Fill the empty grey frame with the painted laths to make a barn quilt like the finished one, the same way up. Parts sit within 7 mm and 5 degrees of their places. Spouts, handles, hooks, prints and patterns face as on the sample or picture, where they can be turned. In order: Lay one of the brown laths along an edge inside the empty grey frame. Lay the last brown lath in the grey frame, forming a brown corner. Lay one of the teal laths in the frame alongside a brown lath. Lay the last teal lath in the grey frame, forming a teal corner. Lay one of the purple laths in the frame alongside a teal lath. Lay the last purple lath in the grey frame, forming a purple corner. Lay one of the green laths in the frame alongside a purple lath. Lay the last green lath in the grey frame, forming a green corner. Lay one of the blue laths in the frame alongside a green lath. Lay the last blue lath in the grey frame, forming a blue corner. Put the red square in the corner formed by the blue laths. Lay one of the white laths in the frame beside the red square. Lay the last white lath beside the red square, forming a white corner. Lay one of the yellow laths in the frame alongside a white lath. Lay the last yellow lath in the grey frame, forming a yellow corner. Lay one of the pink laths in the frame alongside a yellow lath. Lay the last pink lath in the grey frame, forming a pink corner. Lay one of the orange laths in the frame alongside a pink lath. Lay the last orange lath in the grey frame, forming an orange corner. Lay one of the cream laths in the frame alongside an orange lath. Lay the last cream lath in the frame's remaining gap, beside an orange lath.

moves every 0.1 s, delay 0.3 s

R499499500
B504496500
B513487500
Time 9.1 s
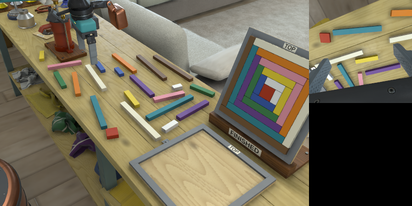C536 R445623481500600500453500588110

B524475500
B532467500
B535464500
B533467500
R497497500 B524475500
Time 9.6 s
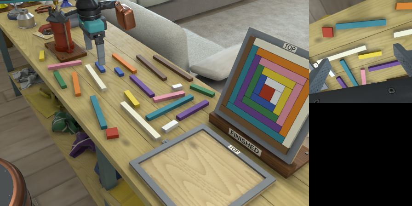C536 R454623478500600500453500588110

B512487500
hold
hold
hold
hold
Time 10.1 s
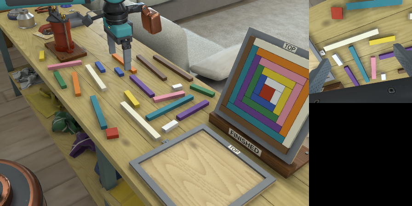C536 R471623472500600500453500588110

hold
hold
R501501505500504500460
R505505512500508500460
R511510521500514500460
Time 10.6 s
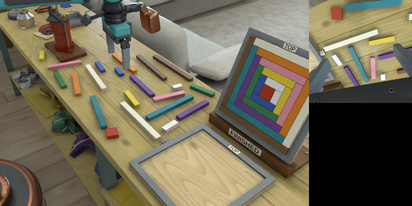C536 R470623473500600500453500588110

R516514529500518500466
R521519538500521500500
R524522545500521500500
R527525549500521500500
R527525551500521499500
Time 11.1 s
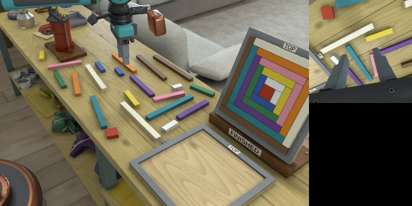C536 R475627480500600500469500595042

R527525551500522499500
R527524550500522499500
R527525550501522500500
R528525550501522500500
R528525550500522500500
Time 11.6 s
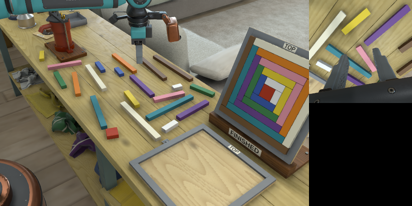C536 R488640503500600500504500600042

R528525550500521499500
R527526550500521499500
R527526550501521499500
R527527550501522500500
R528529550500522500500
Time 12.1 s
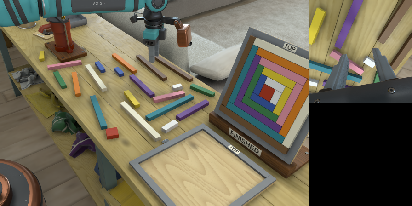C536 R501651525500600500536500593042

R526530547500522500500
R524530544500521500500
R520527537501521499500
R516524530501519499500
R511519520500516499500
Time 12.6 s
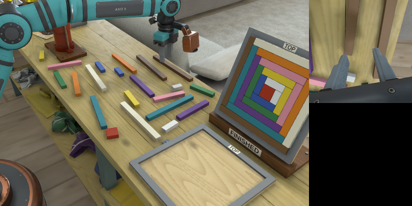C536 R511663545500600500562500578042

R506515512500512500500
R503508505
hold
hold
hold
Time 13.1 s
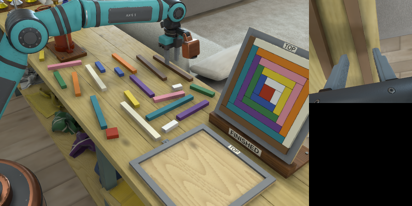C536 R517672555500600500580500560042

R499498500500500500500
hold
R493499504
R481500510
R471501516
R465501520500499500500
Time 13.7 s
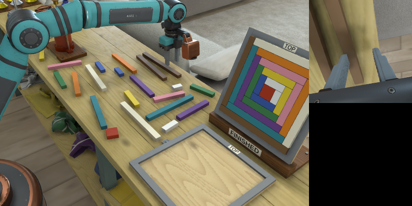C536 R518673556500600500580500559042

R470504516
R481508510
R492511504
R499510500
R500507499
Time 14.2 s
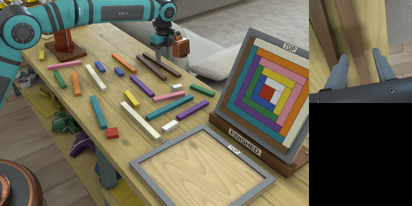C536 R507674562500600500580500560042

hold
hold
hold
hold
hold
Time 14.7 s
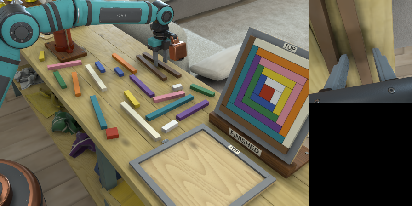C536 R505678563500600500580500560042

R499498499
R498497499
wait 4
R500498499500500500460
R500498499500500500460
R500498499500500500467
R499499500
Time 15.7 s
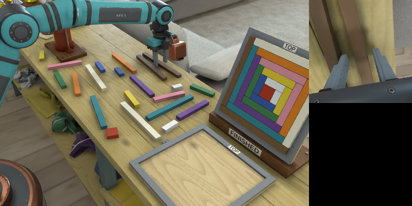C536 R505678563500600500580500560042

R499493500
R499484500
R499475495
R499469487
R500470474
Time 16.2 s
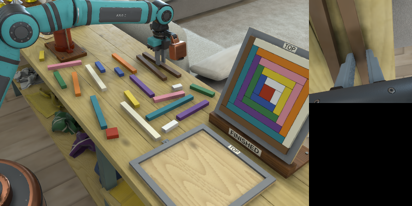C536 R505677563500600500580500560021

R500475460
R500482448
R500488439
R500492434
R500496431
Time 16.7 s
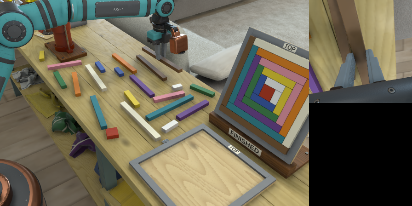C536 R506665551500600500580500560021

R499498431499501500500
R499498431
R499498432
R500498431499500499500
R500499431
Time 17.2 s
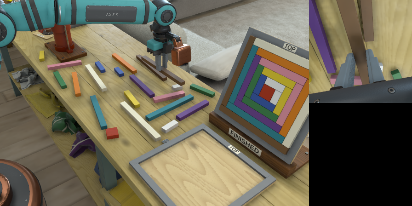C536 R506664522500600500580500560021

R500498431
R500498432
R499498432
R499498432
R499498432498501499500
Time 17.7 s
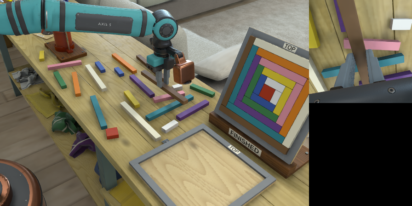C536 R506664495500600500580500559021

R500499432
R500499432
R500498432
R499498432
R499498432
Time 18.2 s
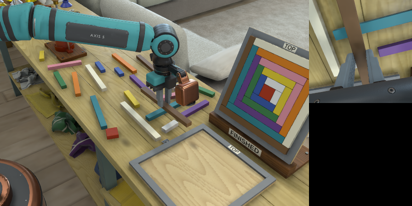C536 R507664465501600499581500559021

R499498432
R500498432
R500499432
R499500432499500499500
R499502432
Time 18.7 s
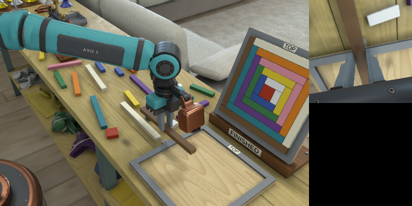C536 R507664435501600499581500559021

R499503434
R500505437
R500506444499501500500
R499508454
R499509466
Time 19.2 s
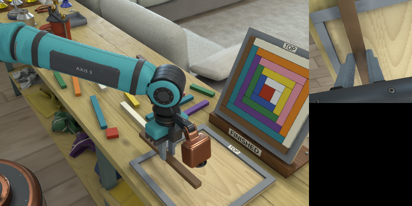C536 R507665406502600498581500559021

R499508478
R499505488499500499500
hold
hold
hold
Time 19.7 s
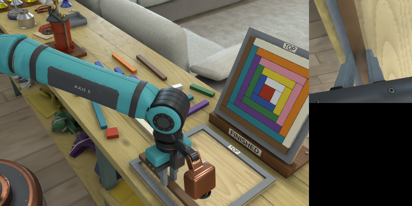C536 R508669389501600498581500558021

hold
hold
hold
R498498501
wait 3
R500505501
R500511501
R499512502
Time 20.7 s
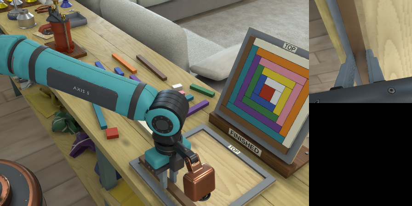C536 R508670388502600497581500558021

R498507503
R497503502501500501500
R497503501502500502500
R497504499503500502500
R496503499
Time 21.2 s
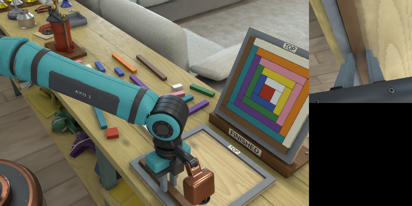C536 R508674389502600497581500558021

hold
hold
R498499501
hold
hold
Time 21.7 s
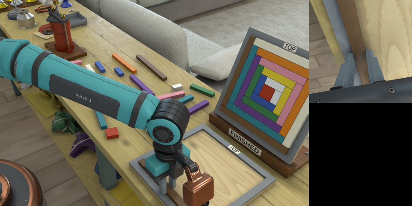C536 R507675388500600500581500558021

R498499501500500500521
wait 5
R499491500
R499484501
R498478508
R497477518
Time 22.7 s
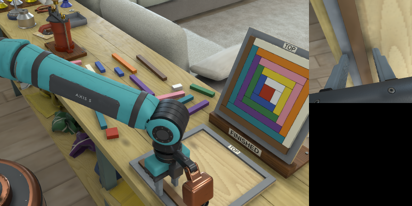C536 R507675388500600500581500558042

R497480532
R496484544500501500500
R495489555
R494493562
R494496565
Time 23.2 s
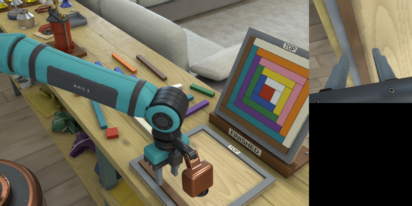C536 R506667395500600500581500558042

R494497567500501500500
R494498567
R494498567501501500500
R493498566501501500500
R494498566
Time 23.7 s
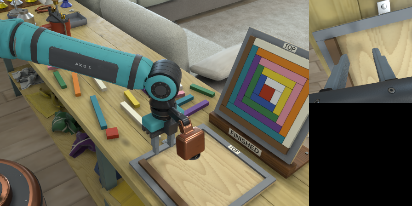C536 R504665419500600499582500557042

R494499566
R494499567501501500500
R494499567
R494498567
R494498566500501500500
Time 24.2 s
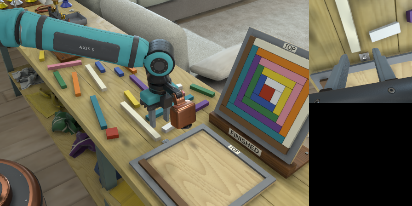C536 R502665451500600500583500556042

R494498566
R494499566
R494499566501501500500
R494499566
R494499566501501500500
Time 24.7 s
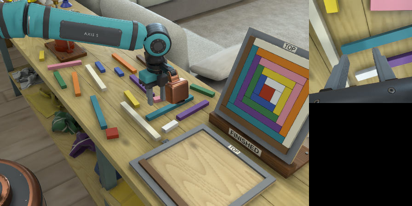C536 R500665477500600499584500555042

R494499567
R494499567
R493499567500501500500
R494500566
R494502566
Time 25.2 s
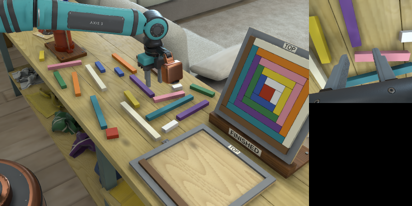C536 R498666508500600500584500554042

R494504565501501500500
R494506563
R495508558501501500500
R496509549
R496511539
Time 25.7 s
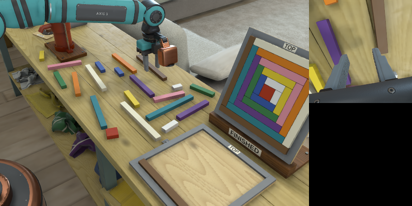C536 R496666534500600499585501553042

R497510527501501500500
R498509517
R499505508
hold
hold
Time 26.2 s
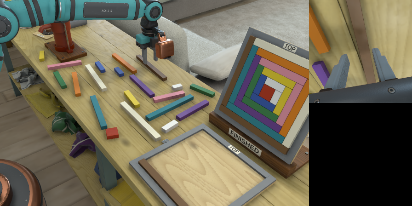C536 R494671555500600500586500552042

R499499499
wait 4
R500499498
hold
hold
hold
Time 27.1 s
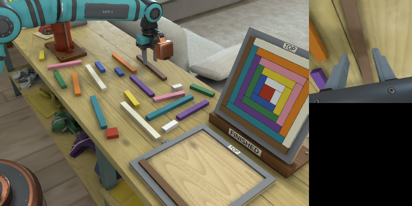C536 R494673557500600500586500551042

hold
R500505500
R500511500499500499500
R500514500
R500511500
hold
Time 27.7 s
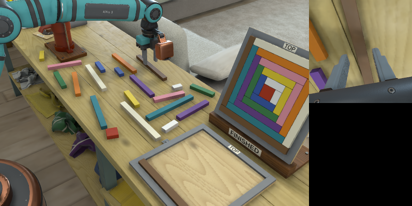C536 R494674557500600500586500551042

hold
R499499499
R499499499
hold
R499499499500500500460
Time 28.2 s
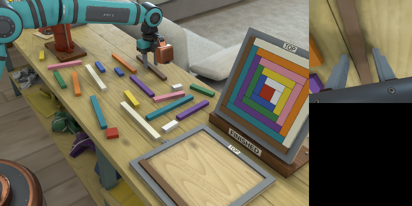C536 R494678557500600499586500551042

R499499500500500500460
R499499500500500500466
hold
R500497499
R500488499
R500478498501499500500
R501470491501496500500
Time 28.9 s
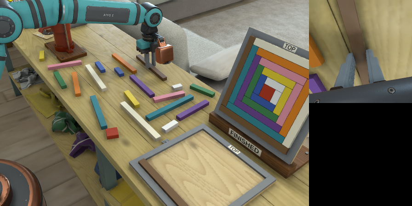C536 R494678557500600499586500551020

R502468482500491500500
R505472467500485500500
R507477455500481500500
R509485443500478500500
R511490436500478500500
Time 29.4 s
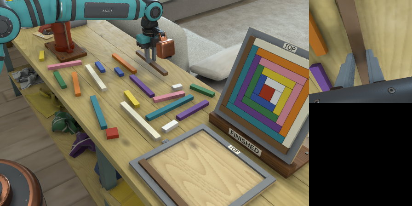C536 R495670554500600500583500555020

R512494433500477500500
R512497432499477500500
R511498432499477499500
R511498431499477499500
R511498431500477499500
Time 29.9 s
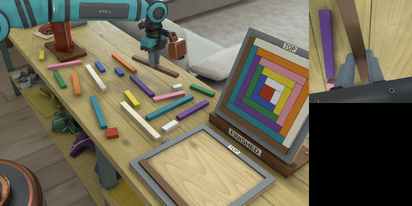C536 R499663531500600500562500578020

R512499432500477500500
R511499432500477500500
R511499432499477500500
R511498432499477499500
R511498433499477499500
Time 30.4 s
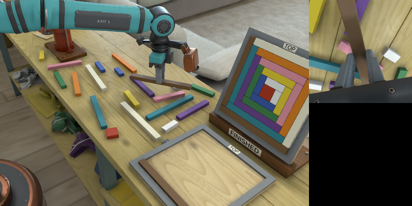C536 R505663501500600500531500595020

R511498433500477499500
R511499432500478500500
R511501432500478500500
R511503433499477500500
R510505436499477500500
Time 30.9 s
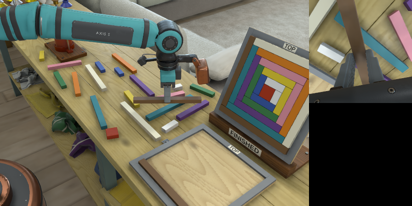C536 R511663469501600501493500600020

R510506441499477500500
R508507449500478500500
R506508459500479499500
R503508472500483499500
R502507484499488500500
